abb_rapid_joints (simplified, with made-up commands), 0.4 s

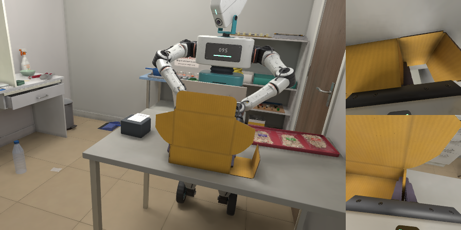R joints 83 14 -117 63 41 -40 -95, 730 -113 49, 74 1 -68, 2 -100 0, 8. L joints 76 20 -111 70 30 -46 -91, 699 131 20, 73 1 -68, -2 100 0, 2. Torso joints 389. Base. Camera 1628 119 531, -91 -24 -33, -28 96 6
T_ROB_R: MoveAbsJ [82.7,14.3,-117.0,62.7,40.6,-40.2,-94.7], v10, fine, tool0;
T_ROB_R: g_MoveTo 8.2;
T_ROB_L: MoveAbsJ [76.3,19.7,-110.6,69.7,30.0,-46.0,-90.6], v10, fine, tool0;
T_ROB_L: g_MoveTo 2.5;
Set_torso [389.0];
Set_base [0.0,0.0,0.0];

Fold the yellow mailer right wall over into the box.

T_ROB_R: MoveAbsJ [80.2,13.2,-117.2,58.6,40.6,-37.6,-95.4], v50, fine, tool0;
T_ROB_R: g_MoveTo 7.6;
T_ROB_L: MoveAbsJ [75.3,19.1,-111.0,67.7,30.6,-44.1,-91.3], v30, fine, tool0;
T_ROB_L: g_MoveTo 0.0;
Set_torso [388.1];
